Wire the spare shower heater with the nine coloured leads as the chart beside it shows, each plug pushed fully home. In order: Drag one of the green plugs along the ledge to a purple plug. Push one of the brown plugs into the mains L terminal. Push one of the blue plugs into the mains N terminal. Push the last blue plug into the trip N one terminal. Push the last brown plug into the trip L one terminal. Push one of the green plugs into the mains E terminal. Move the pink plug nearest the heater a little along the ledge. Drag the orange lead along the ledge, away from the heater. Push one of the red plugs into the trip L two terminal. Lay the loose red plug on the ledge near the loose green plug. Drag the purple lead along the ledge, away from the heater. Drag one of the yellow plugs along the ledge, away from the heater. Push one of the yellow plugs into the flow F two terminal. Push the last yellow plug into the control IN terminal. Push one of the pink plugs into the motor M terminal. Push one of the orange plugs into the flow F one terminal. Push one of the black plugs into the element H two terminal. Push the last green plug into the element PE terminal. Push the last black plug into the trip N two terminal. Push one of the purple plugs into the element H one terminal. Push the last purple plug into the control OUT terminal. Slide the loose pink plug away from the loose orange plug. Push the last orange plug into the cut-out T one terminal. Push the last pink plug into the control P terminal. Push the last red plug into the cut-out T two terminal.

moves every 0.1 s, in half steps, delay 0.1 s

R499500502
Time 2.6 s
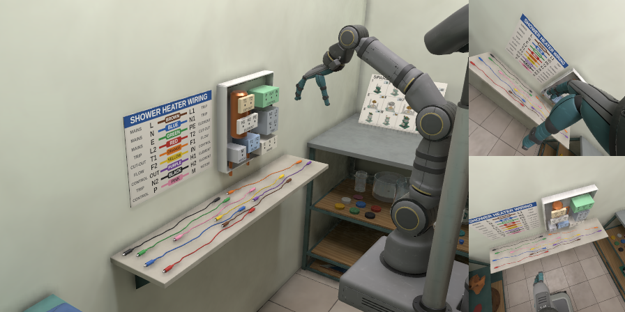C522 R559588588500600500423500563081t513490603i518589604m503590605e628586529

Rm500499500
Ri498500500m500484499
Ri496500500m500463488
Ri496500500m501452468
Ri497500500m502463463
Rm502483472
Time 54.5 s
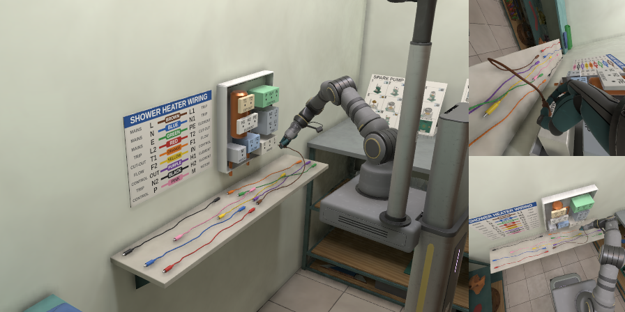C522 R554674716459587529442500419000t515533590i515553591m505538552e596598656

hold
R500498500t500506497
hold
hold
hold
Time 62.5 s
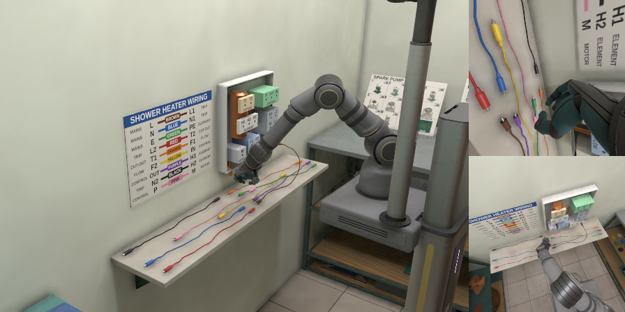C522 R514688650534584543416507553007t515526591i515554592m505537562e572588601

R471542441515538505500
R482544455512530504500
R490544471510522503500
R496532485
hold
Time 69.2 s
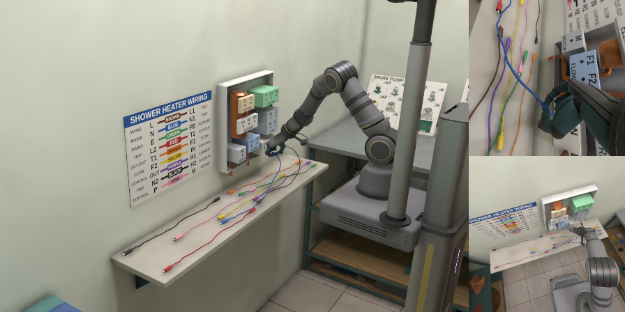C522 R544676702498590544402507480000t512530589i518547592m505538552e589581633

R513488529502450505500
R511490523502448505500t503509496i500490494
R513492518502448505500t503508497i500491495
R514492512501448507500t503509496i500490493
R516492508501448507500t503510495i500489492
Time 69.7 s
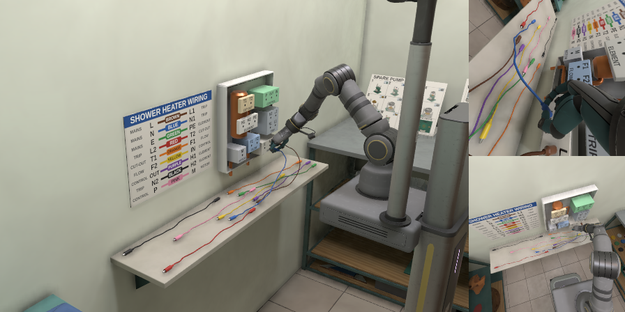C522 R546674707480589542415505448000t512530590i518547592m505538552e590586641

R518492504501450507500t503509496i499490494
R516494504501454507500t503505498i499494496
R513496504499460506500t503504499i499495497
R504500506499466506500
R497504510500474504500i500494496
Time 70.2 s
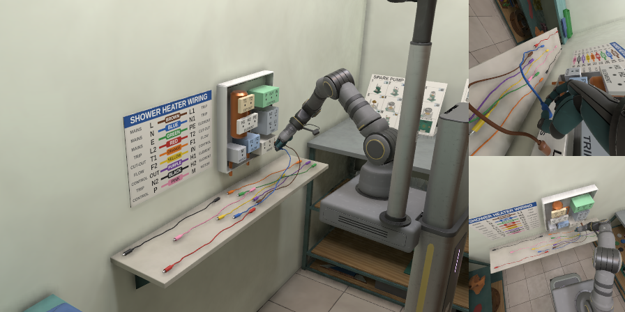C522 R548673707464587533435501424002t513529590i516548592m505538552e591591648

R494504508t501505498
R496504504499492502500
hold
hold
hold
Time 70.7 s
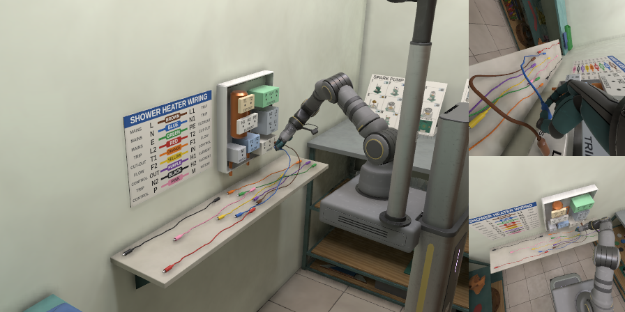C522 R547673708459587529442500418002t514528590i515548592m505538552e591594650

R499498502t499506497
R495496506500502500500
R490494511500504500500
R488494512
R486496511
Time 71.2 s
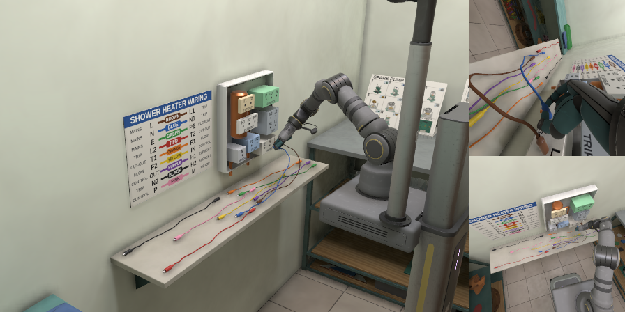C522 R546673710459587529441500419002t512529590i515548592m505538552e591595650

R487498509
R489498508
R489498508
R489496508
hold
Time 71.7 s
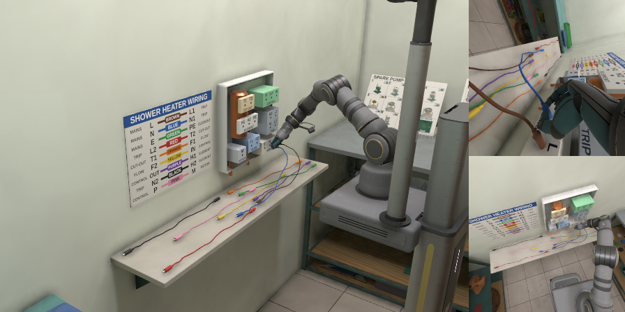C522 R544672711460587529441500419002t512528590i515548592m505538552e590597651

Ri502493497
Rt501508497i502492496
Rt501509496i502491495
Rt501510496
Rt500511495i500490494
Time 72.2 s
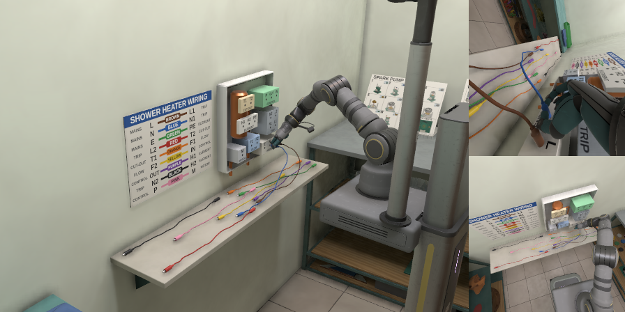C522 R544672712460587530441500419002t513528590i518547592m505538552e590597651

Rt500513494
hold
Rt501512494
R494500499500494500500t502517491i499487491
R493500501500486500500t503518490i499486490
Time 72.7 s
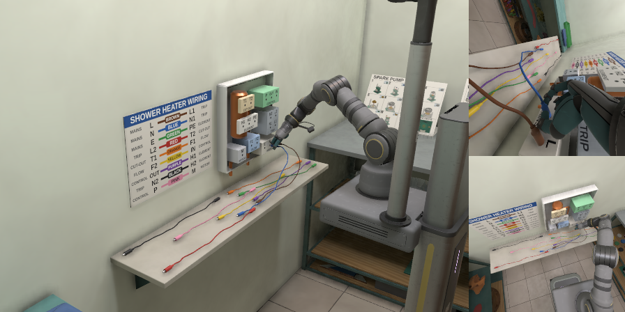C522 R544672712460586530441500419001t512529590i519547591m505538552e590597651

R492500503500482500500i500484489
Ri502483488
Ri503483487
hold
hold
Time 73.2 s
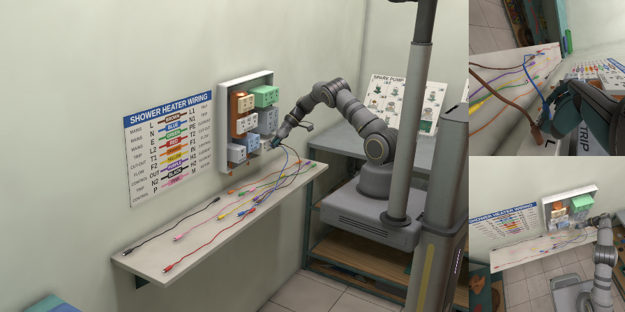C522 R544672712458587527447500415001t512529590i516547592m505538552e590599653

R490500502
R487500503500492500500
R484500505500486500500
R481500506500484500500
R480500508
R479500510499492502500
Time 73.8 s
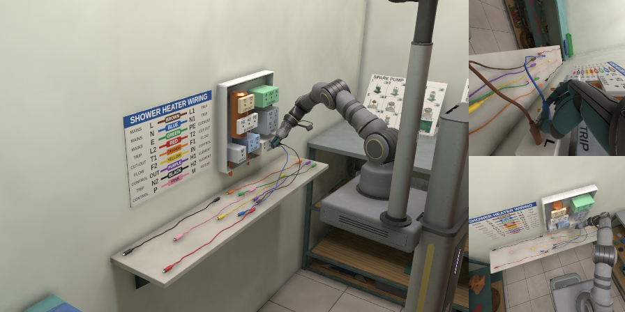C522 R544672712457587524452500412001t513529590i516547592m505538552e590602655

R477500511t504519489
hold
hold
hold
hold
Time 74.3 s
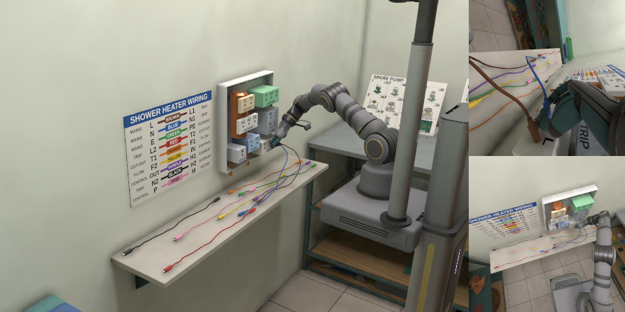C522 R542672713456587523454500411000t517530588i516547591m505538552e590604656

hold
R490500502502506501500
R496500496502510501500
R496500494
R496500496
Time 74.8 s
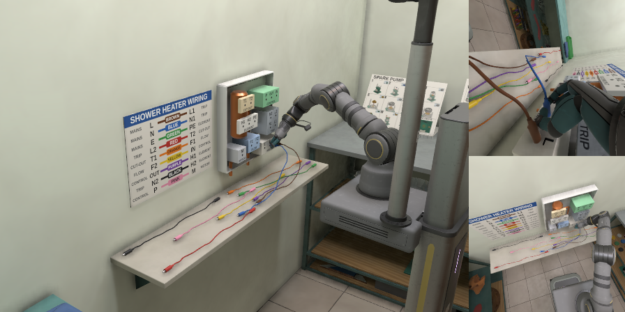C522 R542672712456586524452500412000t517530588i516547591m505538552e590602654

R493500501500498500500
R489500504500494500500
R486500506
R485500508500496500500
R485500508
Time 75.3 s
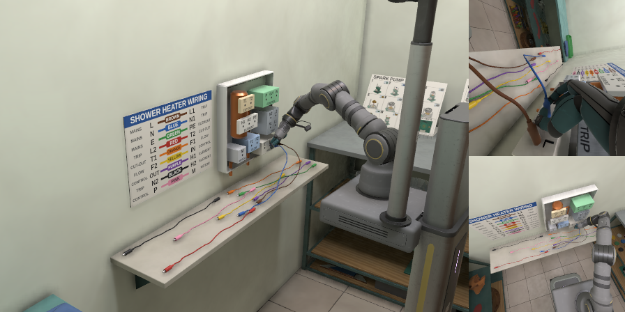C522 R542672712456587524453500412000t517530588i516547591m505538552e590603655

R485500508
hold
hold
Rt499516492i503484489
Ri503487492
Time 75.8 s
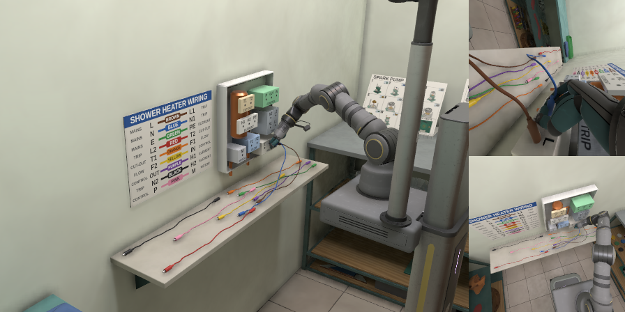C522 R541673713456587524453500412000t518535587i517543589m505538552e590604655

hold
Rt500514492i503486491
hold
Ri503486490
R496498503t500515491
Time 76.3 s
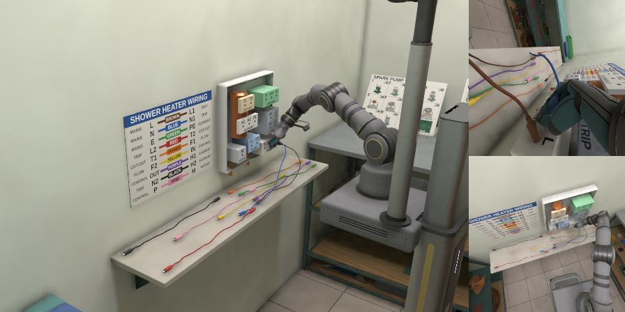C522 R541673713456587524453500412000t518535588i516542590m505538552e589604655

R498498499
R500498500i504485490
Rt500515490i504485489
R496498503
R493498505t500516490i504484488
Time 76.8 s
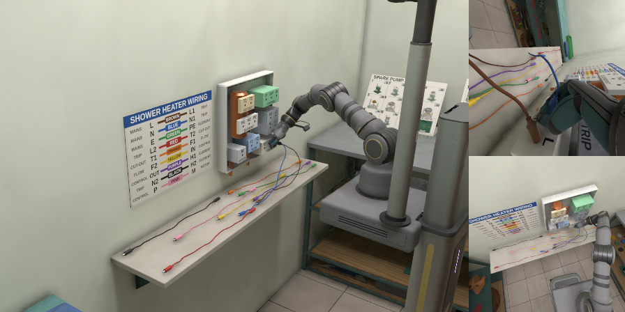C522 R541673713456586524453500412000t518535589i516542591m505538552e590603655

R490496506
R488498507
Rt500517489
R490498506i504484487
R490496506
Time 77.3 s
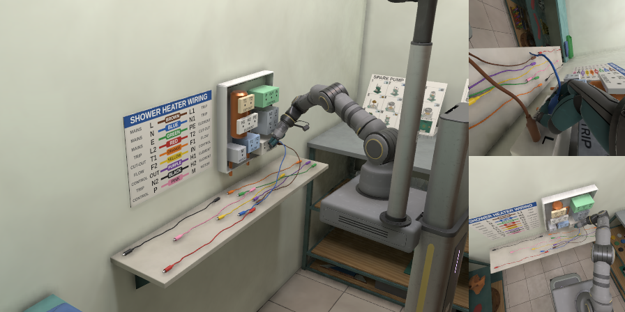C522 R540673713456587524453500412000t518535590i516542591m505538552e589604656

hold
hold
hold
R495494502500498500500
R498490499500496500500
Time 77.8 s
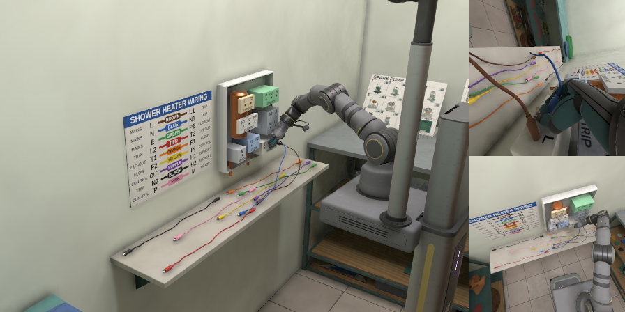C522 R540673713456587524453500412000t518535590i516542591m505538552e589605656

hold
hold
R495492502
R491492505
R488492507
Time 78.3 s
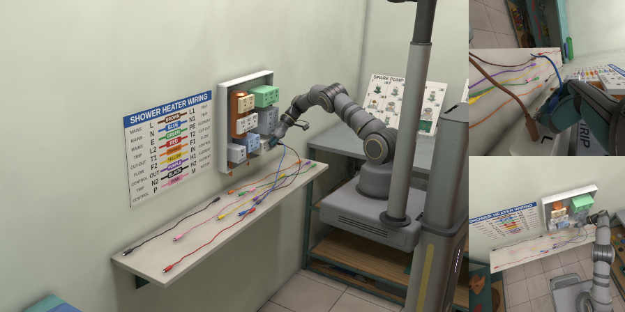C522 R541672713456587523455500411000t518535590i516542591m505538552e590605656

R487492509
R485492508
R485492508
hold
hold
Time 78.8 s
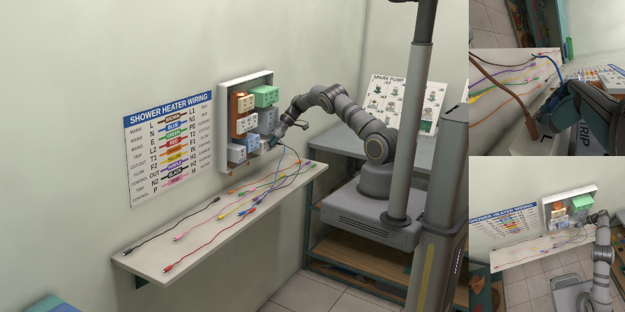C522 R540672713456587523455500411000t518536590i516542591m505538552e590606656

hold
R490494506
R495496502
R500498500
R503500499
R503500499
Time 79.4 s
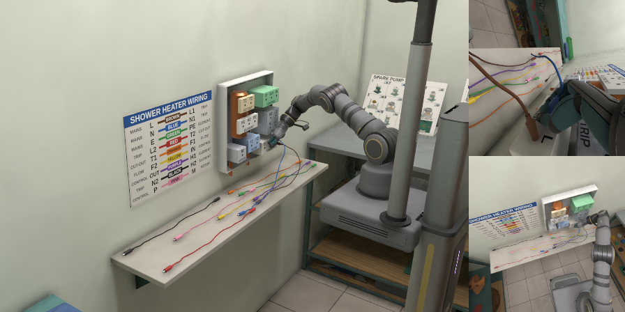C522 R541672713456587523455500411000t518536590i516542591m505538552e590605656

hold
hold
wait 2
Ri504484487m500500501
Rt499511493i503489492m500500502
Rt497501498i500500498m500499506
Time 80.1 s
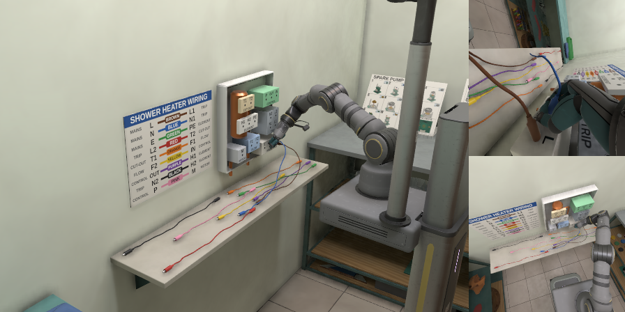C522 R541673713455587523455500411000t518536590i516542591m505538552e590604656

R497498501t497495500i499506500m500497508
Rt497494500i499507500m500499509
Rt497495501m500500507
R500498500t498497501i500503500m500501506
Rt498498500i500501499
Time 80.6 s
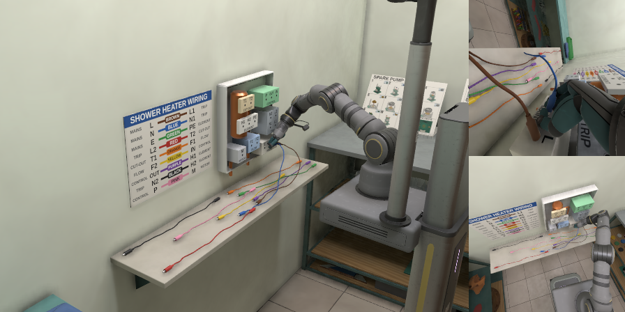C522 R540673713455586523455500411001t515530590i515550592m505536562e590605656

Ri500500499m499501503
R500500500t499500500i500499499
Rt500501500m500500499
Rt501504499i500497499m500500498
Rt502508496i501493497m500500497
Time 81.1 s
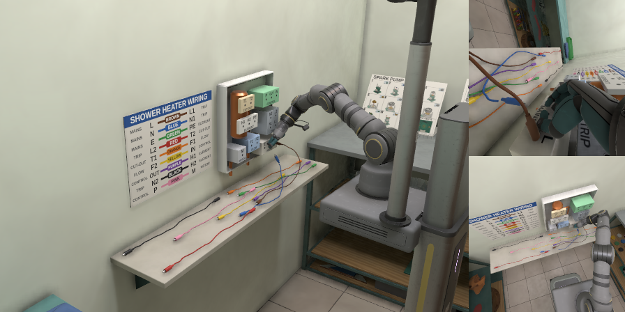C522 R540673713455587523455500411002t514529591i515550591m505537564e590605656

Rt501502499i500498499
Rt500498501i500501501
hold
Rm500500501
hold
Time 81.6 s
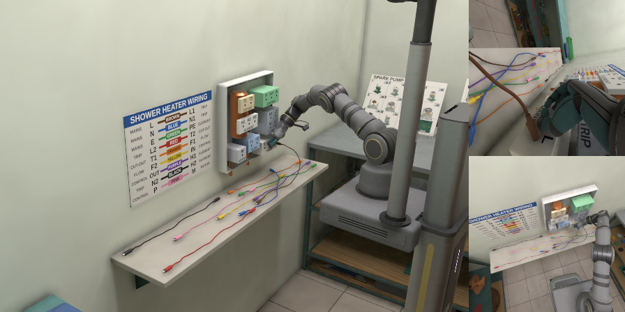C522 R540673713455587523455500411000t515531590i516549591m505537562e590605656

hold
hold
hold
Rt500504500i500496500
Rt500505500i500495500
Rt500505500
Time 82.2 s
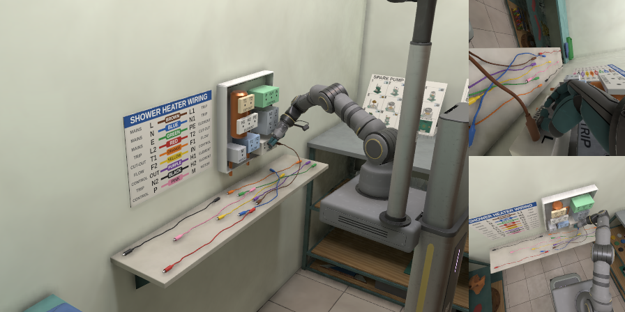C522 R540673713455587523455500411000t514533590i515547592m505537563e590605656

Rt500504500i500496500
Rt500500499i500499499
Rt501503498i501496498m500500498
Rt501502498i501497498m500500497
Ri501496499
Rt500502499i500498499m500500497
Rm500500497
hold
R502496496498502499500t500501499m500500499
R505492485496508496500t500497500i500503500m500500501
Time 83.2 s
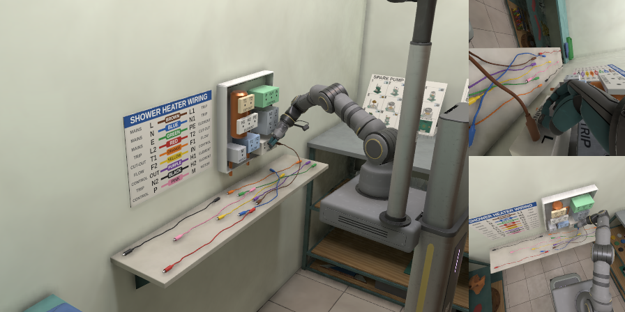C522 R540673713455587523455500411000t514535590i516544591m505537557e590604656

R507488472491516491500t500491501i499509500m500499503
R505492458485526486500t500488502i498513500m500499504
R501502449480534481500
R499510444477538480500t500494500
R495516442475540479500m500501501
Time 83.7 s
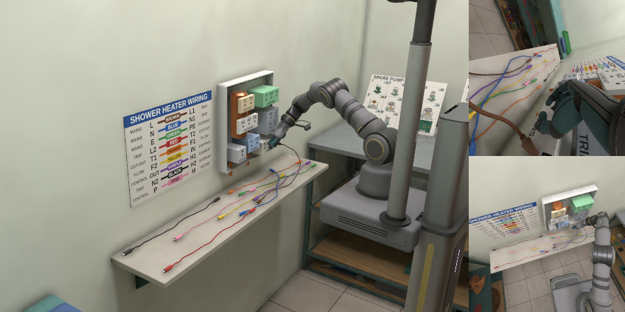C522 R541672707466591521442497418010t514523592i514556591m505536561e587597649

R492520440474542480500m500501501
R489524441473542482500
R487524440472544484500
R486526442470542483500
R485526441470542485500
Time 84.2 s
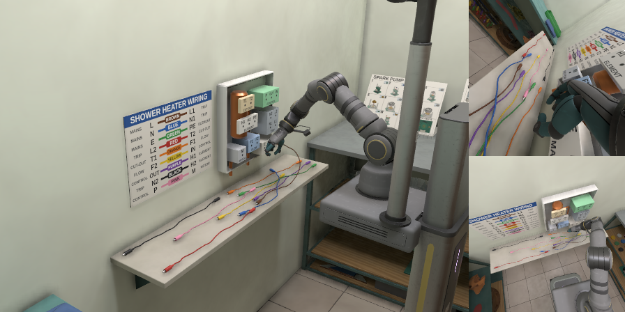C522 R540676695482598512421493439012t514522591i514557591m505537562e585591642

R484528443470542488500
R482526442470544489500
R482528442469544491500
R484528443468542493500
R482528442468542493500
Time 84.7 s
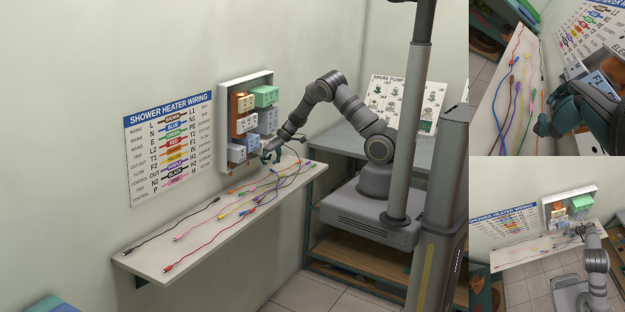C522 R537682683491599495406490467013t514522591i514557591m505537562e583590638

R482526442469542496500
R480526441469542496500
R479526443468542497500
R479526443467542499500
R477524444466542501500
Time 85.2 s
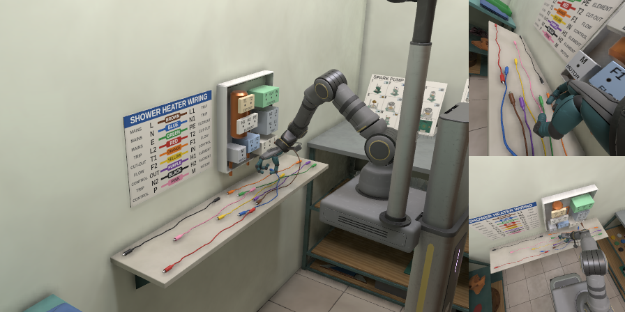C522 R533687670490597476401489497013t514522591i514557591m505537562e582589635

R478522445466542501500
R477522444466542501500
R477522444468542502500
R474522445467542504500
R474522445469542505500
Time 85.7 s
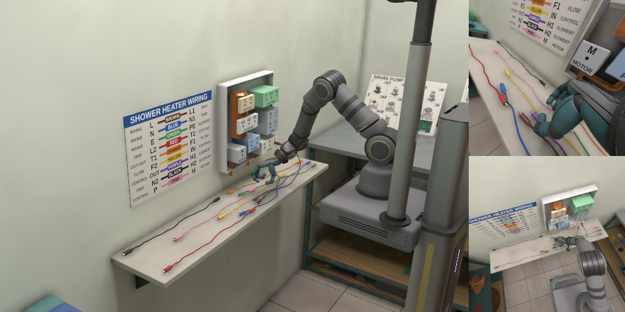C522 R528692659480589459404491528013t514522591i514557591m505537562e580589634

R474520445468542506500
R474520445469542505500
R474522449471540505500
R474524454475534505500
R477530460479528505500
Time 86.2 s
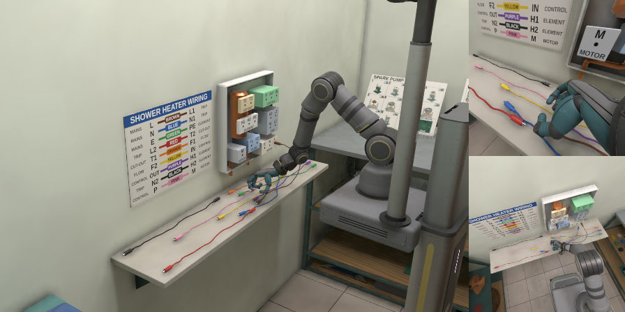C522 R522696648464578449416497554013t514522591i514557591m505537562e578590633

R480530468487520505500e473526491
R488524479
R495514488497506501500
hold
R500500500
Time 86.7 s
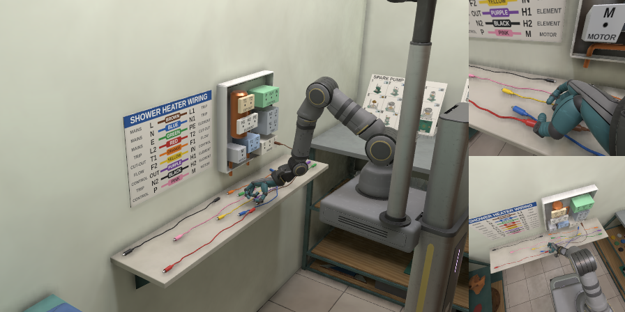C522 R519700642457573448423500564013t514522591i514557591m505537562e575594631

hold
hold
R489504490500504500500
R480510477500508500500
R468518462500512500500
R460524454500514500500
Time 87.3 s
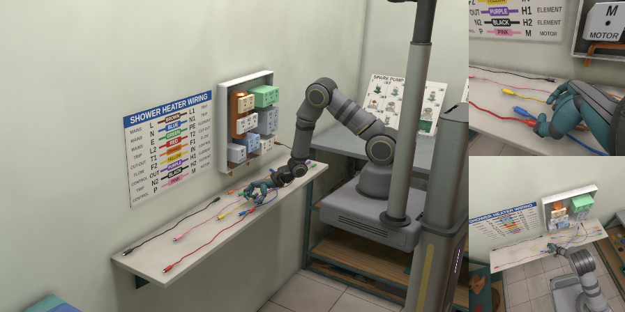C522 R517701640455573449424500565013t514522591i514557591m505537562e573594630

R460528454500512500500
R466530461500510500500
R476528472
R486524484500504500500
R495520493
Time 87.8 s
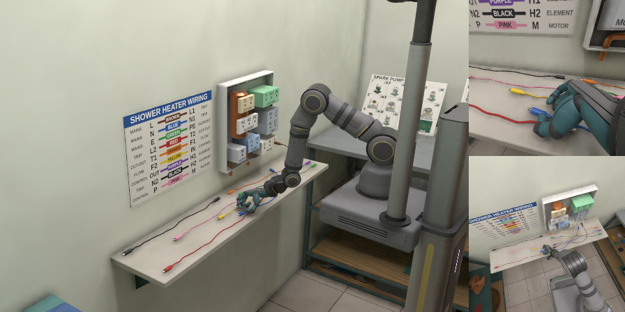C522 R510707633452573452429500570013t514522591i514557591m505537562e568599626

R496514498
hold
hold
hold
Rt498500501
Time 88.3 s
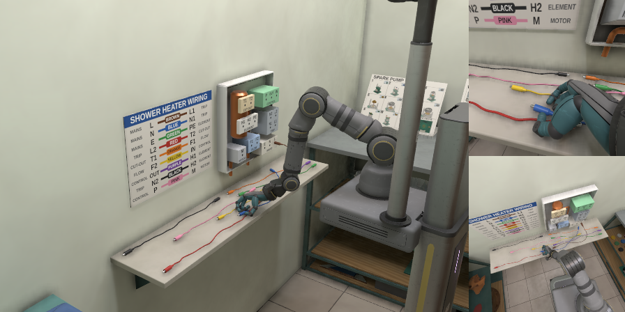C522 R510708632452573452430500571012t515522590i514557591m505537562e568600626

hold
hold
Rt498501501i500498500
Rt499505500i500495500
hold
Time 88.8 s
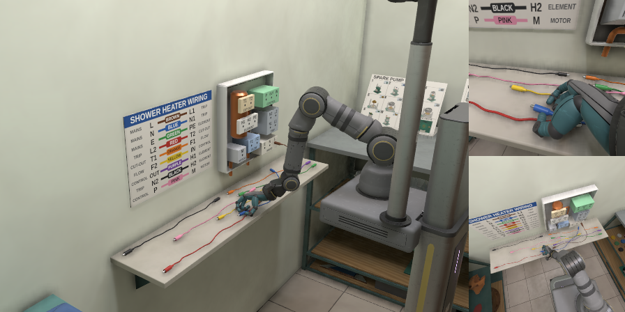C522 R510708632452573452430500571012t515522590i514556591m505537562e568600626

Rt499500500i501495500
Ri501495500
Rt499498501i501495500
R500504500i500495500
Ri500495500
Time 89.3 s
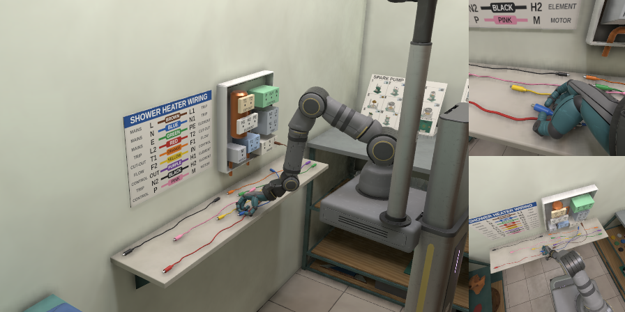C522 R510708632452573452430500571007t516523589i516549592m505537562e568600626

Ri500495500
Ri501495500
Rt498500500i500499499
Rt499506499i501495496m500500499
Rt500511497i502491493m500500497
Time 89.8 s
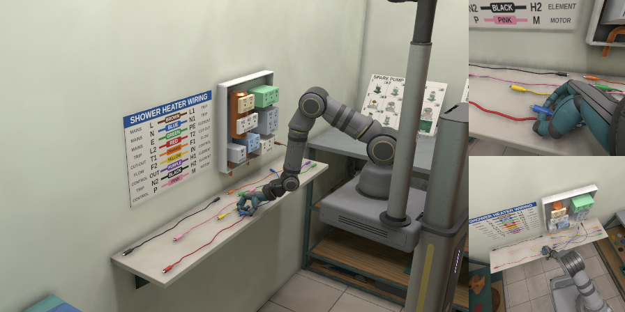C522 R510708632452573452430500571005t516523589i516545592m505537562e568600626

Rt500513496i503489493
Rm500500497
Rt500512495i503488492m500500497
Ri503487492
Rt500512495m500500497
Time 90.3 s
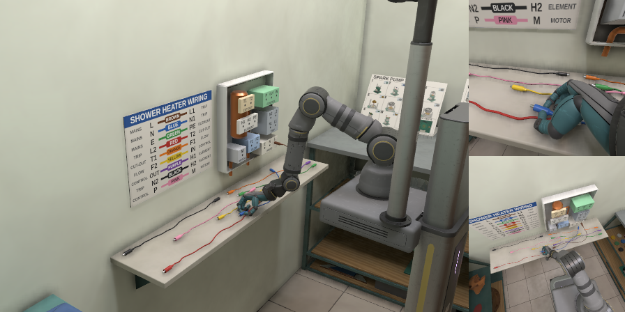C522 R510708632452573452430500571003t516526590i516545592m505537558e568600626

hold
hold
Rt500513494i503486491m500500498
R497502501
R498490499
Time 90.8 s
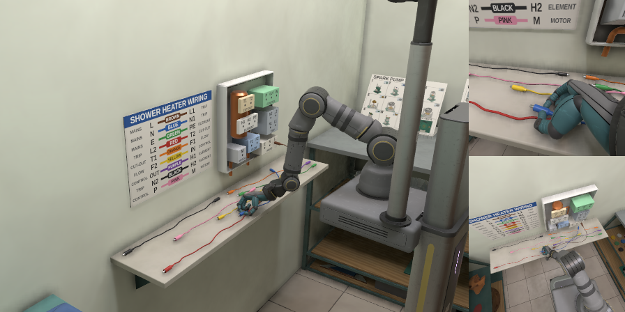C522 R510708632452573452430500571003t516526590i516544592m505537554e568600626

R494478495m500501498
R485464477499498497500
R472456457499494497500
R456456431500492496500e509466455
R443462412501490494500e502472445
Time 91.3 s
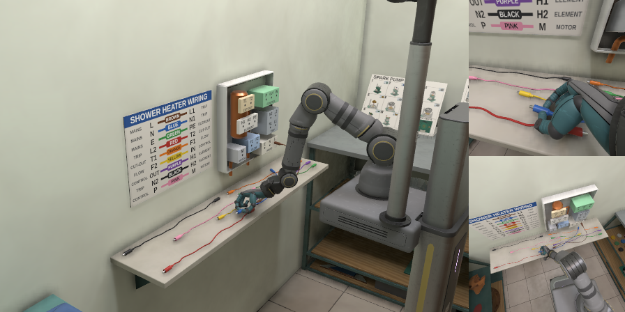C522 R506702627454574451428501570003t515526591i516544593m505538553e570595622

R433468396499488493500e498482441
R430472389499488493500e495490442
R428478388498488495500e491500442
R426482388498488495500
R423490386499490497500
